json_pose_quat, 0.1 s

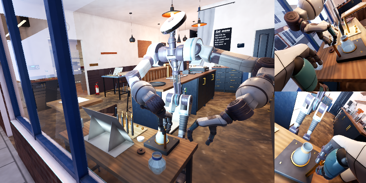R 570 218 879, -3 -1 -100, -100 6 3, 5, tips 21 45 153, 34 72 154, 9 69 153. L 568 432 891, 13 -23 -96, -47 84 -26, 68, tips 21 -14 153, 34 -102 155, 9 -102 154. Base. Camera 1310 658 1338, -73 -65 -22, -65 76 -6
{"right": {"position": [0.570, 0.218, 0.879], "rotation": [0.015, 0.686, -0.728, -0.007], "gripper": 0.005, "thumb": [0.021, 0.045, 0.153], "index": [0.034, 0.072, 0.154], "middle": [0.009, 0.069, 0.153]}, "left": {"position": [0.568, 0.432, 0.891], "rotation": [0.032, -0.251, 0.959, -0.130], "gripper": 0.068, "thumb": [0.021, -0.014, 0.153], "index": [0.034, -0.102, 0.155], "middle": [0.009, -0.102, 0.154]}, "base": [0.000, 0.000, 0.000]}

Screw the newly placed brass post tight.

{"right": {"position": [0.568, 0.217, 0.878], "rotation": [0.011, 0.482, -0.876, -0.020], "gripper": 0.000, "thumb": [0.023, 0.064, 0.147], "index": [0.032, 0.063, 0.151], "middle": [0.008, 0.063, 0.150]}, "left": {"position": [0.569, 0.432, 0.892], "rotation": [0.032, -0.251, 0.959, -0.129]}}
